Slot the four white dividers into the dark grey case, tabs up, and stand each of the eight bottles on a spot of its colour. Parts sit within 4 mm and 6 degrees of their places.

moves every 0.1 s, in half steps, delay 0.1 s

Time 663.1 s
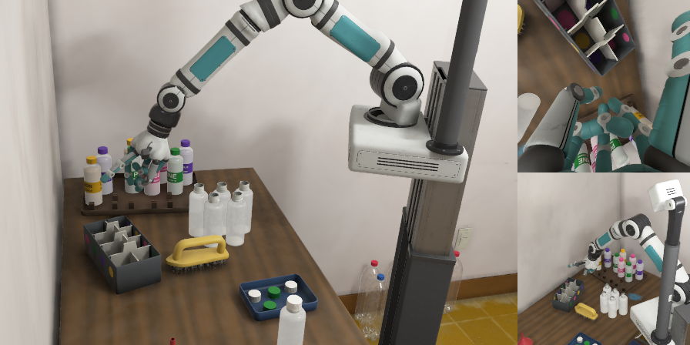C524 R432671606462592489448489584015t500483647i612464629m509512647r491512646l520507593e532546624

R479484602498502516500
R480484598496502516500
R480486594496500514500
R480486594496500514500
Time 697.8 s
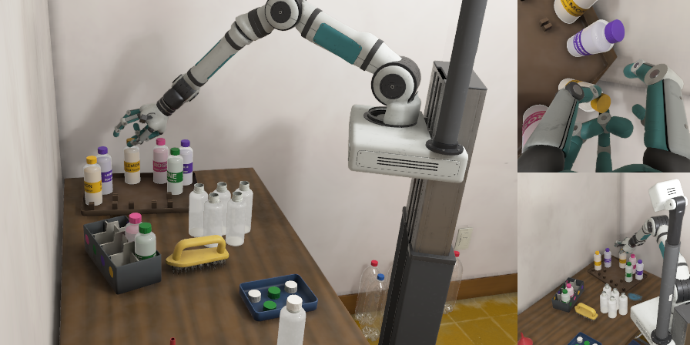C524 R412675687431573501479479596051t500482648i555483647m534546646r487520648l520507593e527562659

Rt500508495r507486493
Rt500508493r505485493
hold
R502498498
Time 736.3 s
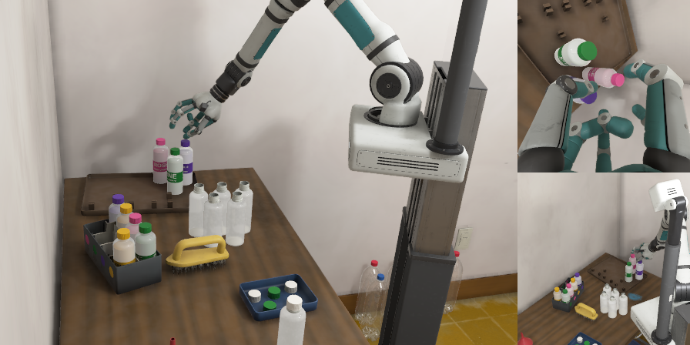C524 R455666691436576493466480592060t500472647i555483647m534546646r484523647l520506593e548538664

hold
hold
R502506500
R504516501
R504530499
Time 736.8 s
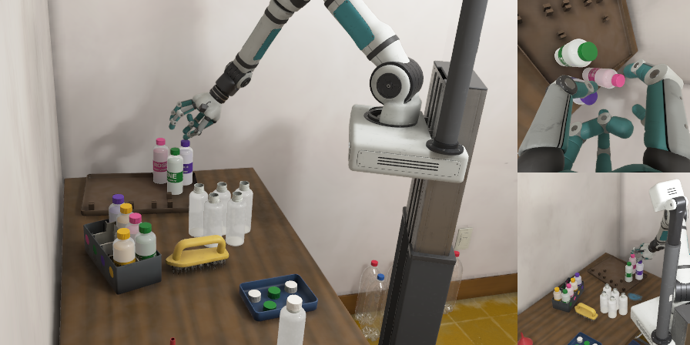C524 R455669691436576493466480592060t500472647i555483647m534546646r484523647l520506593e547539664

R504538499
R502532500
R502520500
hold
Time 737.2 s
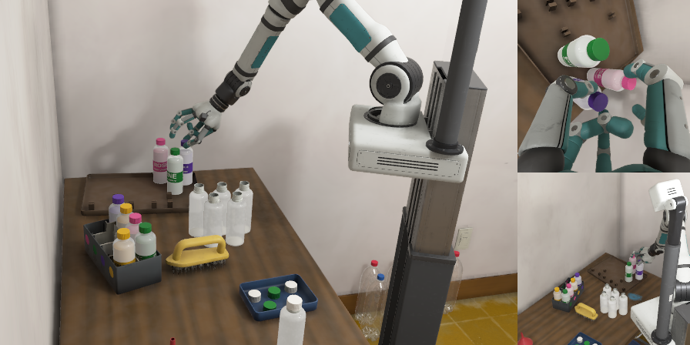C524 R455675691436576493466480592060t500472647i555483647m534546646r484523647l520506593e544543666

hold
R502498500
hold
Rt500510500r504494500
hold
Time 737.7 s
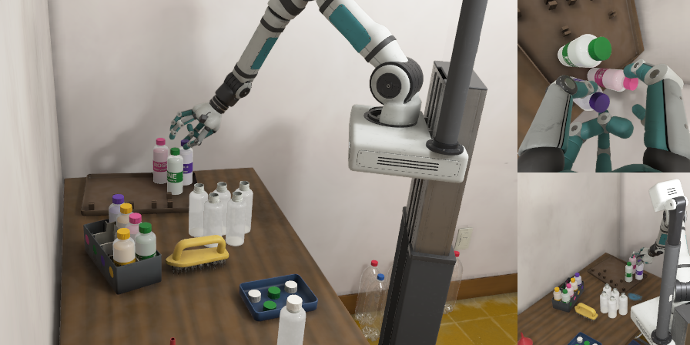C524 R455675691436576493466480592058t500474647i555483647m534546646r484522647l520506593e544543666

hold
Rt500504499r502497499
Rt500505498r504495497
Rt500507497r505492496
Rt500508497r506490495
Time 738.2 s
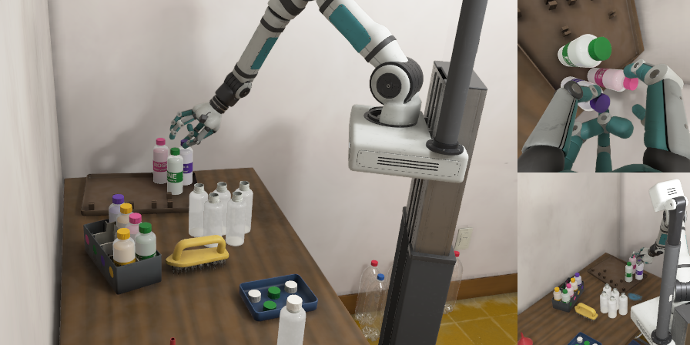C524 R455675691436576493466480592051t500480647i555483647m534546646r487519648l520506593e544543666

Rt500509496r506488494
Rt500509496r507487493
Rt500509495r507486492
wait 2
R502490500
R502480500
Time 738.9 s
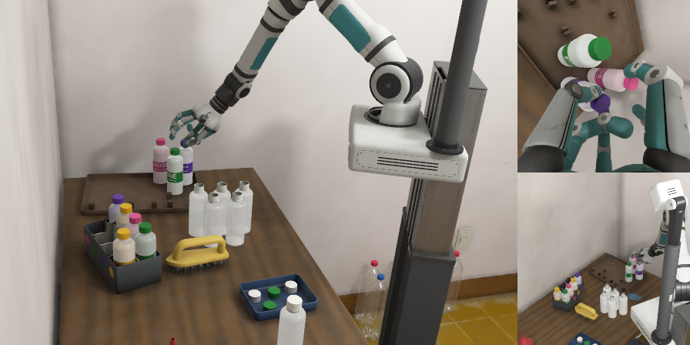C524 R455675691436576493466480592050t500481647i555483647m534546646r487518647l520506593e544543666

R504466499
R504458499
R504462501
R502474500
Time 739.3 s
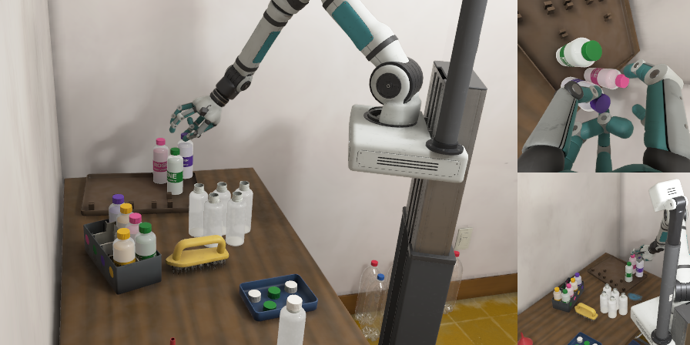C524 R455668691436576493466480592050t500481647i555483647m534546646r487518647l520506593e548538664

R502488500500498498500
hold
R502496500500500500500
hold
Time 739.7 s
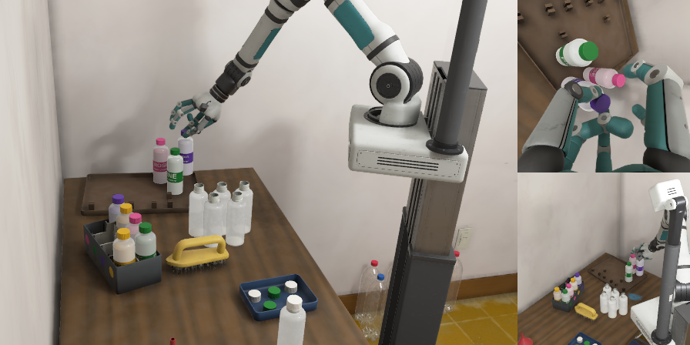C524 R455667691437577492465480592050t500481647i555483647m534546646r487518647l520506593e548538664

hold
R502490498
R502478498
R502462498
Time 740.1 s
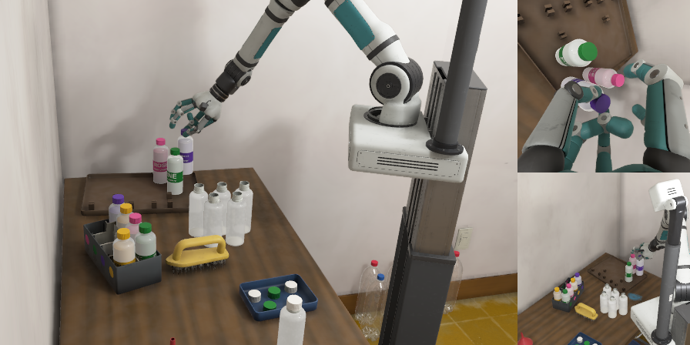C524 R455665691436577492465480592050t500481647i555483647m534546646r487518647l520506593e549537663

R504446501
R502428500
R503416496
R500414488500498500500
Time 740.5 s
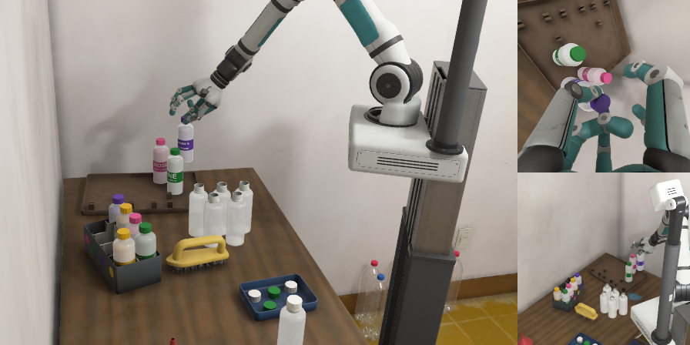C524 R455651691436577492465480592050t500481647i555483647m534546646r487518647l520506593e556530659

R497420477500496500500
R496430461500494500500
R494438447500490500500
R490448430500488500500
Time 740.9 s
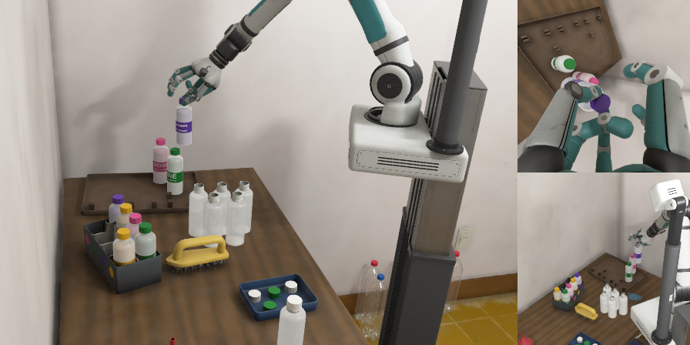C524 R453635683437577490461480590050t500481647i555483647m534546646r487518647l520506593e563523652

R486458417500486500500
R483470405500484502500
R482478398500482502500
R483486396500482500500
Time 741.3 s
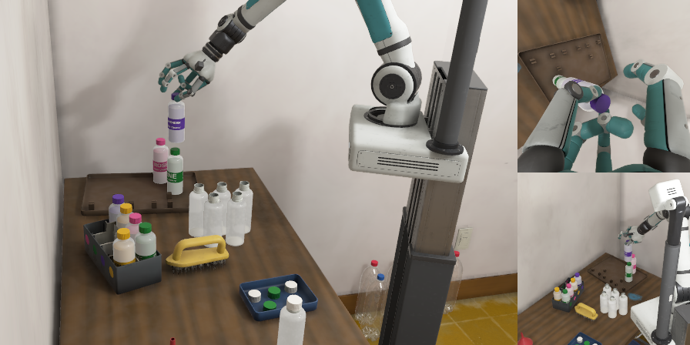C524 R449629663438577483451479585050t500481647i555483647m534546646r487518647l520506593e565521645

R483492396500482500500
R483494394500482500500
R483496394498482502500
R483496394498482502500
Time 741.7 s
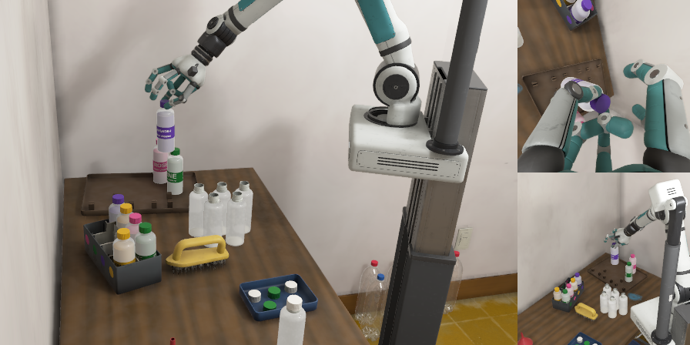C524 R444628639441577475440479577050t500481647i555483647m534546646r487518647l520506593e563521639

R485498397500482500500
R485498397500482500500
R483496396498480502500
R483496396498480502500
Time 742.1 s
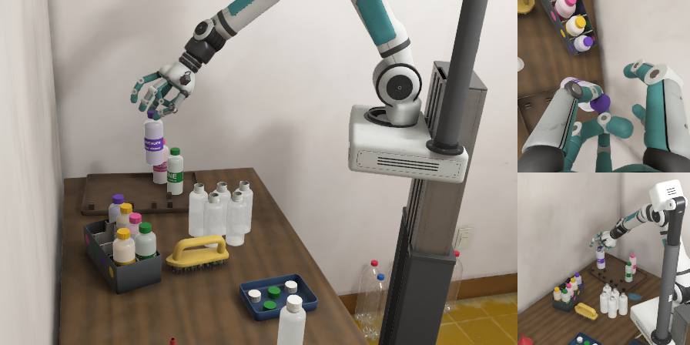C524 R440628616445577467430479568050t500481647i555483647m534546646r487518647l520506593e559523633

R483496396500482500500
R483496396500482500500
R483496396500482502500
R485498397498482502500
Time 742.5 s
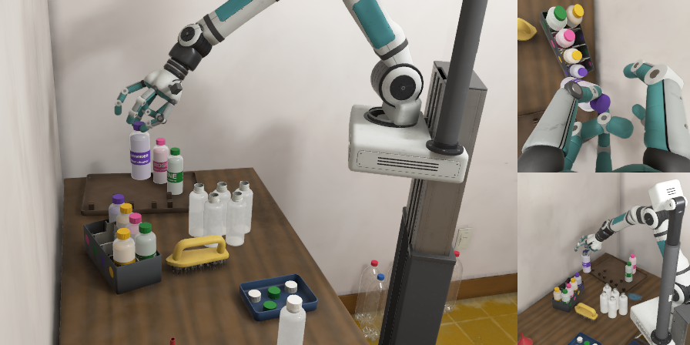C524 R435628592450577460421479558050t500481647i555483647m534546646r487518647l520506593e553526626

R485498397498482502500
R482504398500482502500
R484510401500482500500
R487520411498484500500
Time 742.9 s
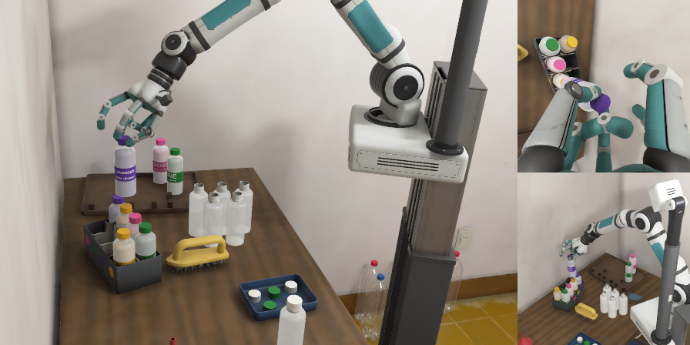C524 R431630569456577454414479547050t500481647i555483647m534546646r487518647l520506593e546533618

R488528428498488502500
R493534450500492502500
R496534469500494502500
R500528488
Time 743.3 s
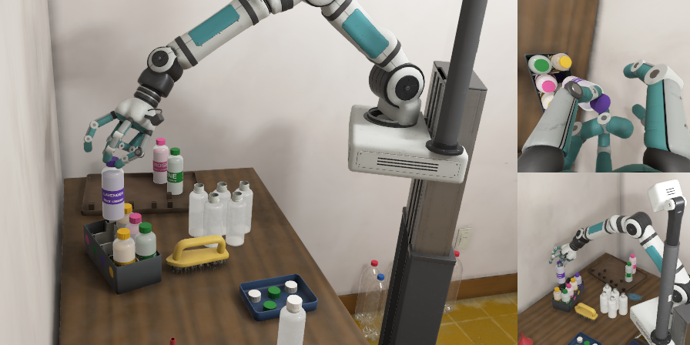C524 R428638556459577450411479541050t500481647i555483647m534546646r487518647l520506593e540540613

R503518496
R504506501
hold
hold
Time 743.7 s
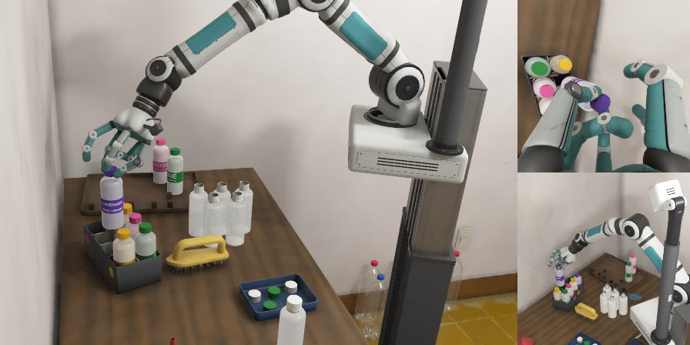C524 R428641555459576450411479540050t500481647i555483647m534546646r487518647l520506593e538541612

hold
hold
R503496505
hold
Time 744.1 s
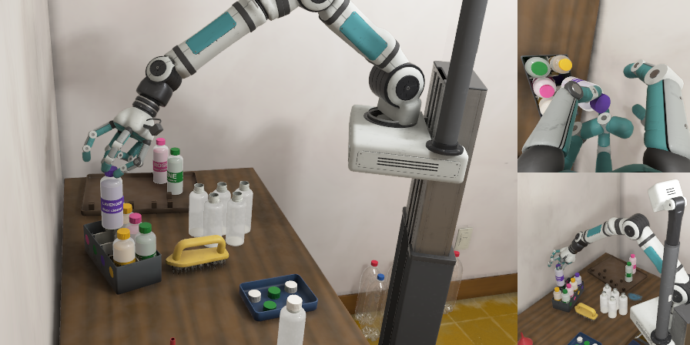C524 R428641556459576450411479540050t500481647i555483647m534546646r487518647l520506593e538541612

R505496505
hold
hold
hold
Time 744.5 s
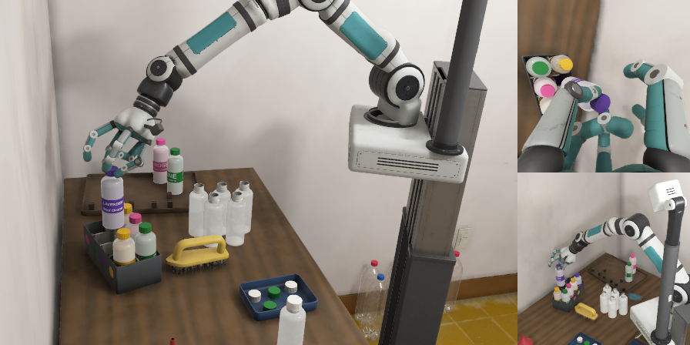C524 R428641556459576450411479540050t500481647i555483647m534546646r487518647l520506593e539541612

R502504502
R501516504
R501532504
R501546504500498500500
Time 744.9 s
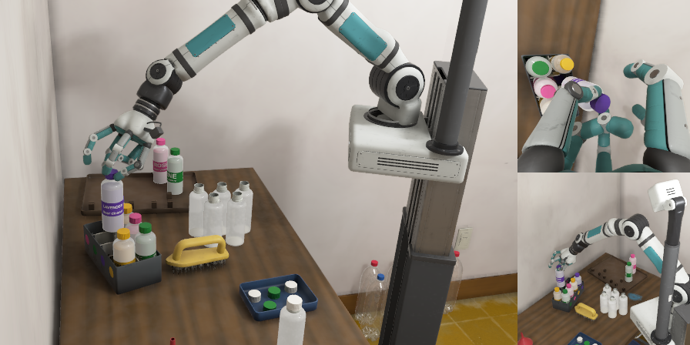C524 R428645556459576450411479540050t500481647i555483647m534546646r487518647l520506593e537543612

R502550502
R504546503
R506536503
R504528503
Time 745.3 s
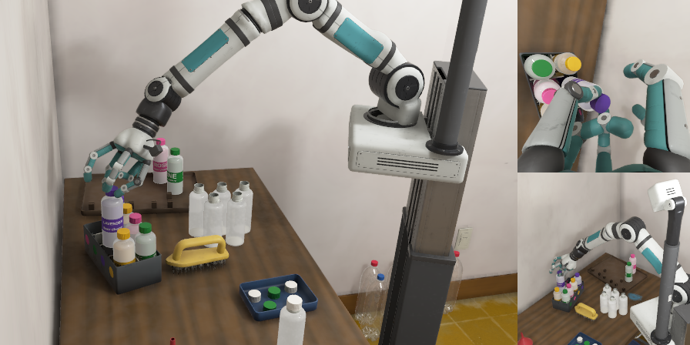C524 R428656556460576450411479540050t500481647i555483647m534546646r487518647l520506593e533548611

R504526503
R504528503
R504540503
R504550503
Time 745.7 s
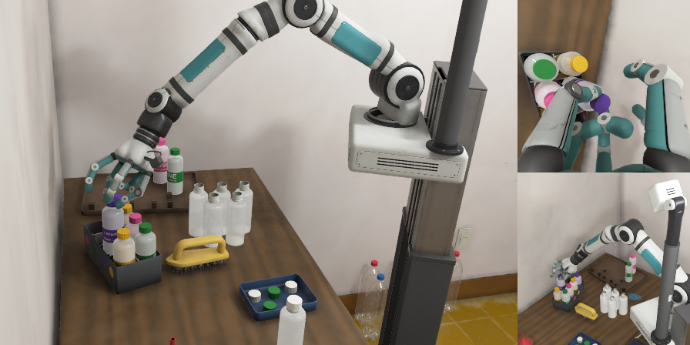C524 R428664556460576450411479540050t500481647i555483647m534546646r487518647l520506593e530552610

R504552503
R502546502
R504532503
R504518503
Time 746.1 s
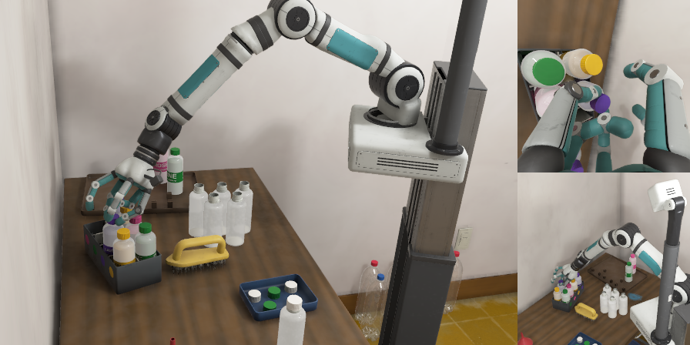C524 R428675556460576450411479540050t500481647i555483647m534546646r487518647l520506593e527559609

R504504503
R504500503
hold
hold
Rt500489498r496506500
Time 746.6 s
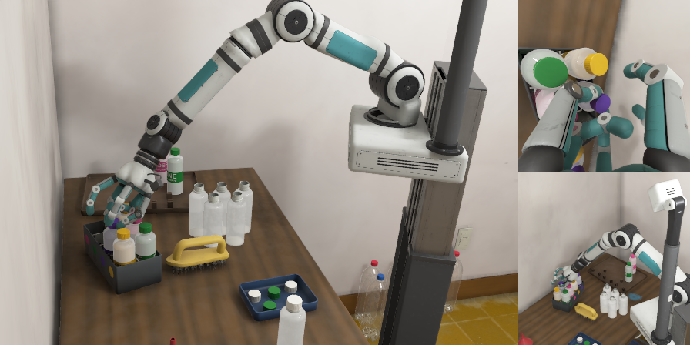C524 R428676556459576450411479540050t500481647i555483647m534546646r488518647l520506593e526559609

Rt500491497r496506499
Rt500491497
Rt500492500r496505500
Rt500497502r499501500
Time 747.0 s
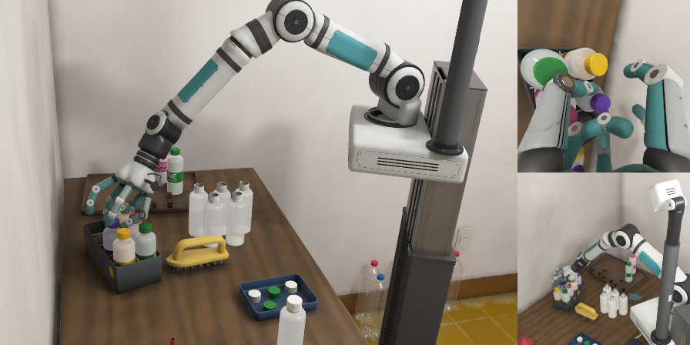C524 R428675556460576450411479540062t500471644i555483647m534546646r484524646l520506593e526559609

Rt500500503r500499501
hold
Rt500502501
hold
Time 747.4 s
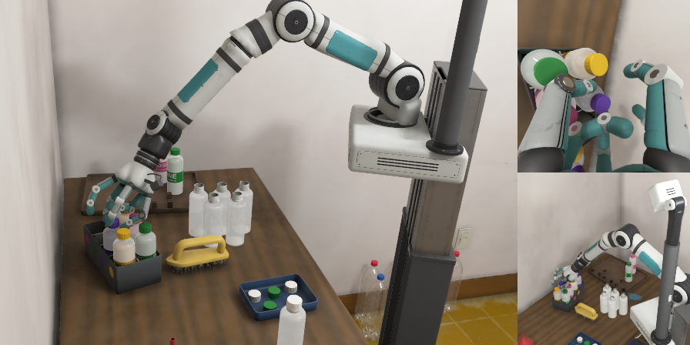C524 R428676556460576450411479540061t500471647i555483647m534546646r484523647l520506593e526559609

hold
R504488503
R504476503
R504458503
R503448507500502500500
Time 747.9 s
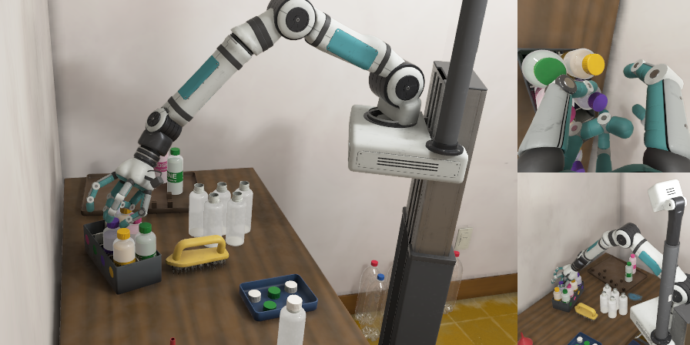C524 R428669556459576450411479540061t500471647i555483647m534546646r484523647l520506593e528556609

R505452521500504500500
R508464542500506500500
R514478569500510500500
R517486589500514500500
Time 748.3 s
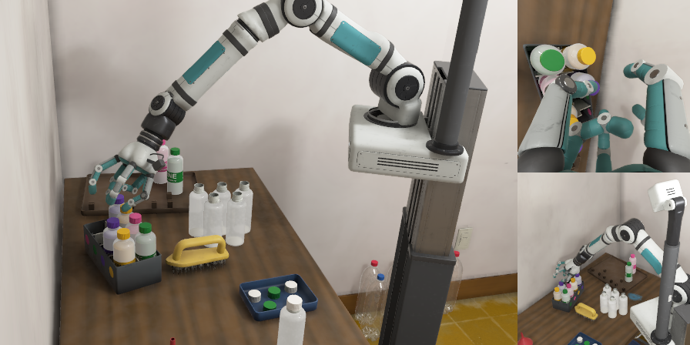C524 R429663565457576452413479544061t500471647i555483647m534546646r484523647l520506593e532549614

R520492602498516500500
R521496606498518500500
R523498608500518500500
R521496608502518500500
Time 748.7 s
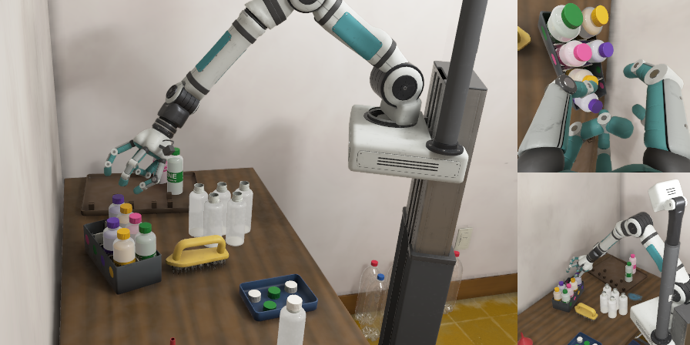C524 R433662587451576457419479555061t500471647i555483647m534546646r484523647l520506593e535542623

R521498608500518500500
R521498608500518498500
R521496608500516498500
R521496608500516500500
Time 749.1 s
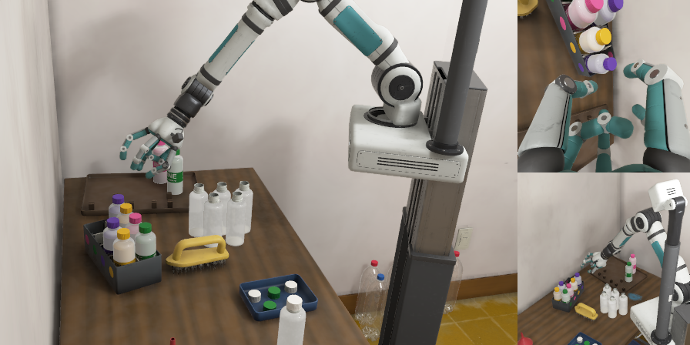C524 R438662611446576464427480565061t500471647i555483647m534546646r484523647l520506593e539538632

R521498608500518500500
R521498606500518500500
R521498606500518500500
R521496608500518500500
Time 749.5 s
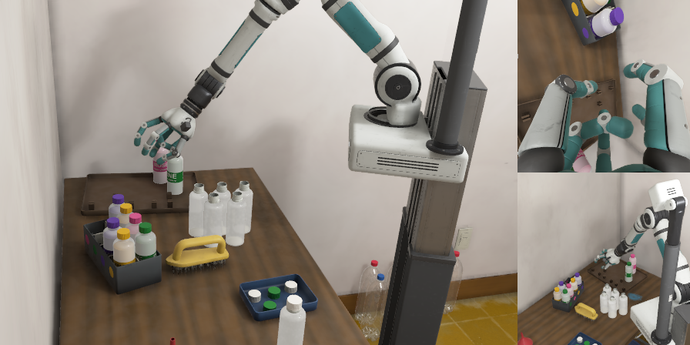C524 R442662634442576471436480574061t500471647i555483647m534546646r484523647l520506593e542535641

R521496608500518500500
R519496608500518500500
R519498606500518500500
R520500602500516500500
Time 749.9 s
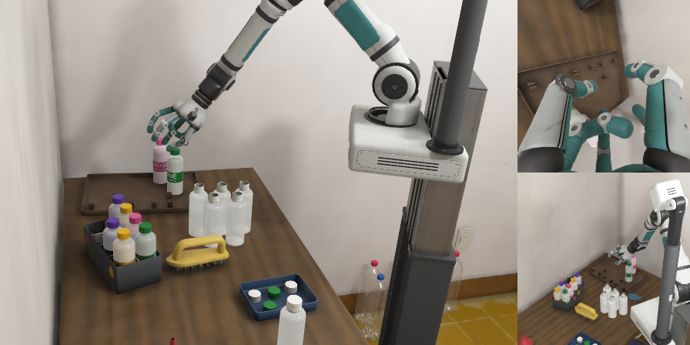C524 R447662661438576479448480583061t500471647i555483647m534546646r484523647l520506593e545535651

R518508585502514500500
R513516565502512498500
R508520540500508498500
R503518519
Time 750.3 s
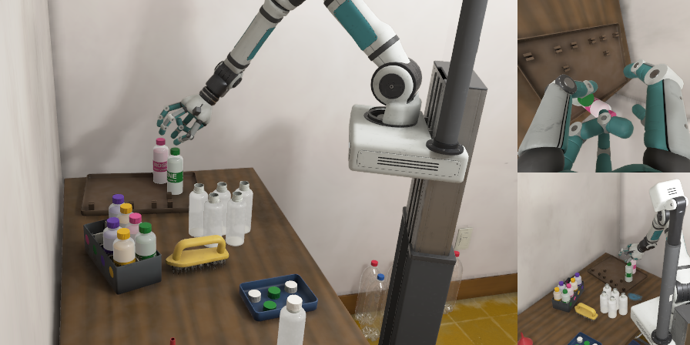C524 R449665673438576484454480586061t500471647i555483647m534546646r484523647l520506593e546537657

R503510505
hold
hold
R502498500
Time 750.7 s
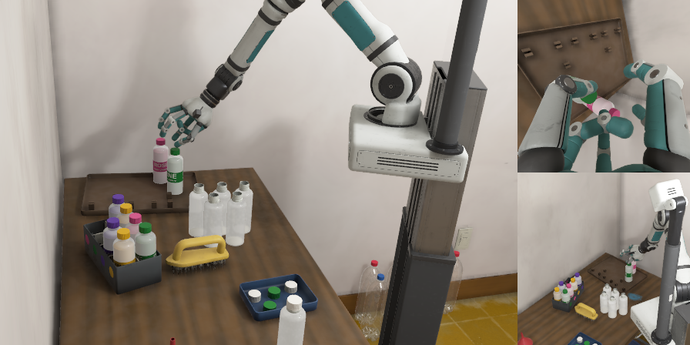C524 R449666673437576484454480587061t500471647i555483647m534546646r484523647l520506593e545538657

hold
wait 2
R502500498
hold
hold
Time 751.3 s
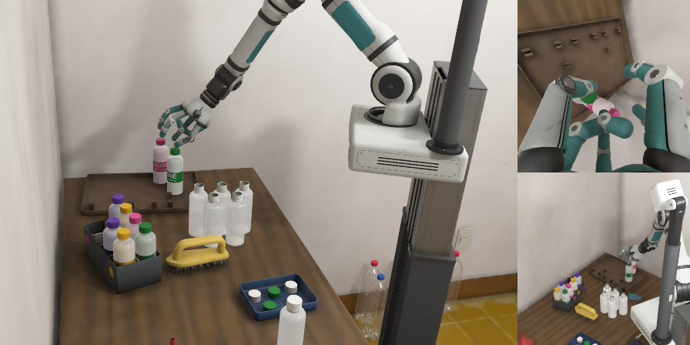C524 R449667673438576484454480587061t500471647i555483647m534546646r484523647l520506593e545538657

hold
R502506500
R502516500500500502500
R502528500
R504536501
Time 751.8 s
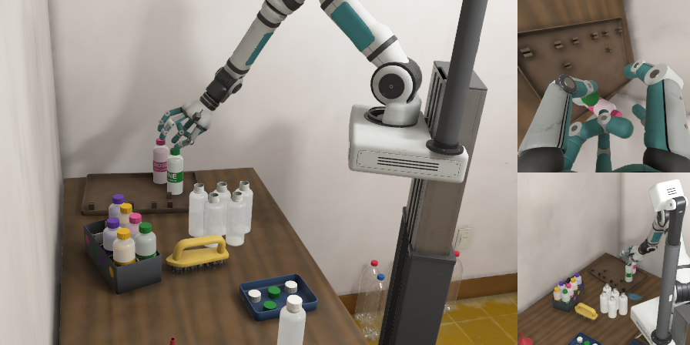C524 R449670673437576484454480587061t500471647i555483647m534546646r484523647l520506593e543540658

R504530501
R502518500
R502506500
hold
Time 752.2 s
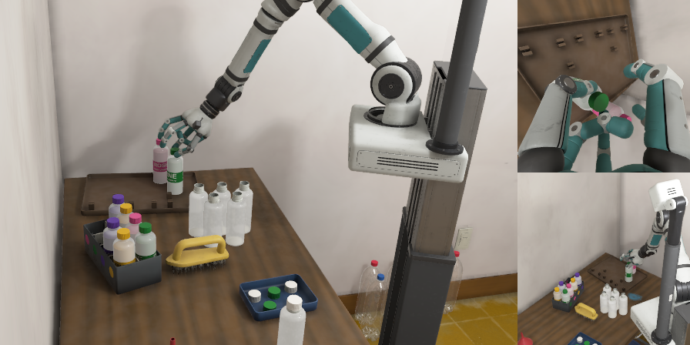C524 R449675673437576484454480587061t500471647i555483647m534546646r484523647l520506593e540543659

hold
hold
Rt500511500r504493499
hold
Rr504494500
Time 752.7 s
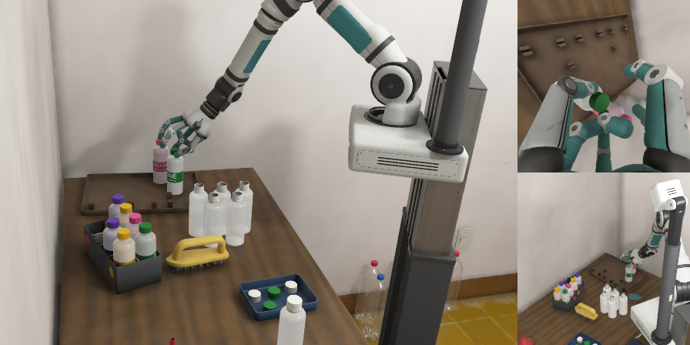C524 R449675673437576484454480587053t500478647i555483647m534546646r486519647l520506593e540543659

Rt500505499
Rt500506498r504495499
Rt500507497r505493497
Rt500508496r506490496
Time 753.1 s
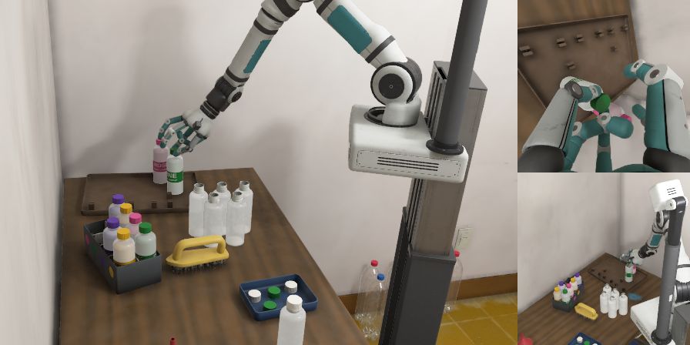C524 R449675673437576484454480587051t500481647i555483647m534546646r488519648l520506593e540543659

Rt500509495r506488494
Rr505486493
Rr504485493
hold
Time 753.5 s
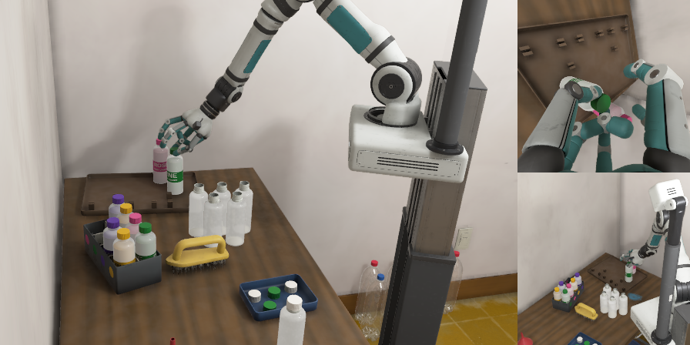C524 R449675673437576484454480587050t500481647i555483647m534546646r488519648l520506593e540543659

hold
R502492500
R502482500
R502468500
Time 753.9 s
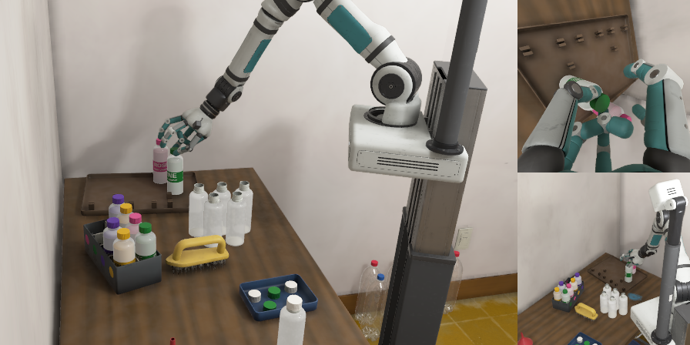C524 R449674673437576484454480587051t500481647i555483647m534546646r486517648l520506593e541542659

R502458500
R504460501
R504472501
R502486500
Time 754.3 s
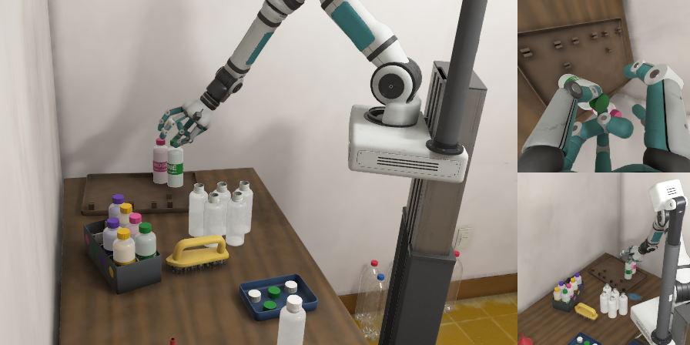C524 R449667673437576484454480587051t500481647i555483647m534546646r485517648l520506593e545538657

hold
hold
hold
R504488499
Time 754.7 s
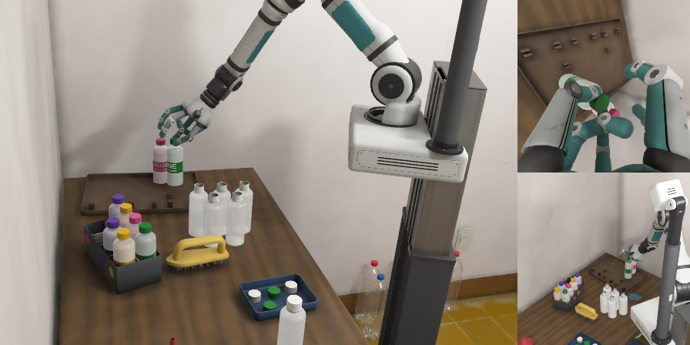C524 R449667673437576484454480587051t500481647i555483647m534546646r485517648l520506593e545538657

R503480494
R499470482502498500500
R493464467502496500500
R488462446500492500500
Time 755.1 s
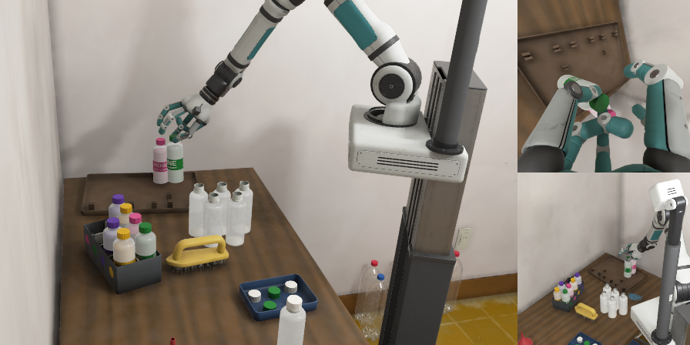C524 R447660668437576484452479585051t500481647i555483647m534546646r485517648l520506593e547535654

R484462427500490502500
R480462414502488502500
R479462406502486502500
R478460404502486502500
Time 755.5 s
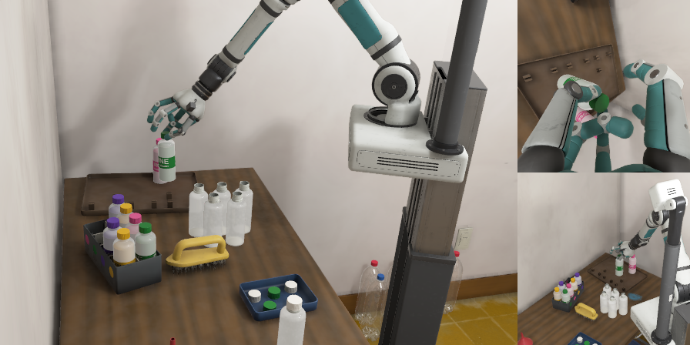C524 R443654651438576479446478581051t500481647i555483647m534546646r485517648l520506593e548531646

R478460402502486502500
R478460404500486502500
R478462404500484502500
R477462406502486502500
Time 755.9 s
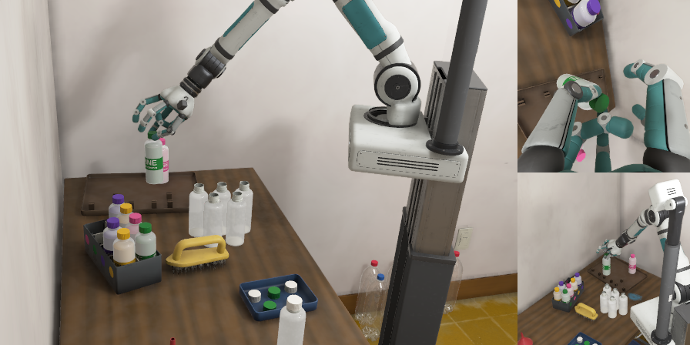C524 R437646629440575473438476574051t500481647i555483647m534546646r485517648l520506593e549529637

R477460406502486502500
R478458404500486502500
R478460404500486502500
R477462406502486502500
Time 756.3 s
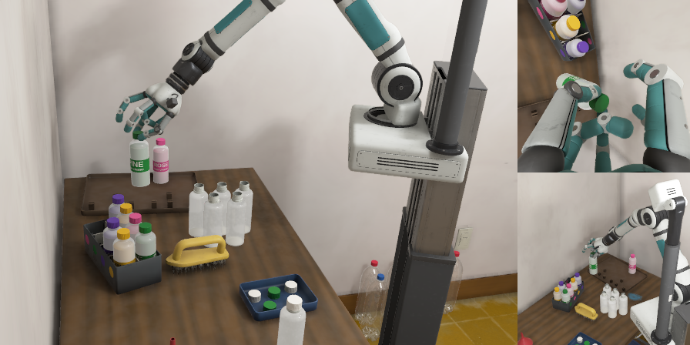C524 R431638608442575468431474567051t500481647i555483647m534546646r485517648l520506593e549529630

R477464406502486502500
R478468404500486502500
R478474404500484502500
R479482410499486504500
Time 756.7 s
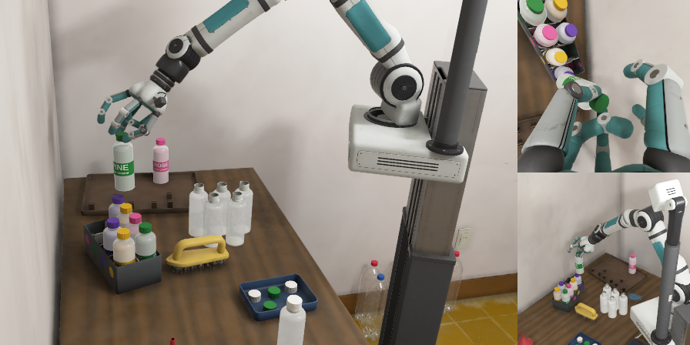C524 R425632586445575463424473559051t500481647i555483647m534546646r485517648l520506593e546532622

R483494419500488502500
R487506435500490502500
R489516450500492502500
R492528469500496502500
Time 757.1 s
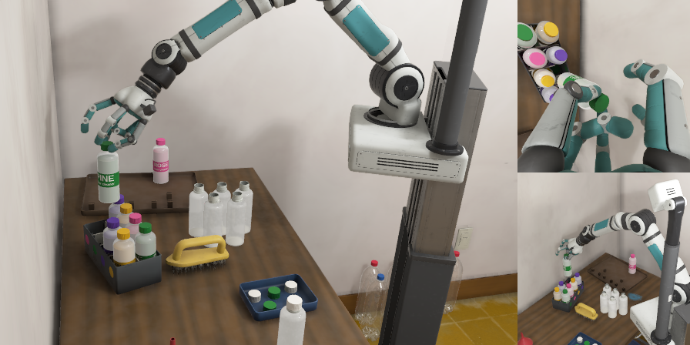C524 R421634571447574459420472553051t500481647i555483647m534546646r485517648l520506593e541537617

R497534479500496502500
R501528492
R504518499
R504506503
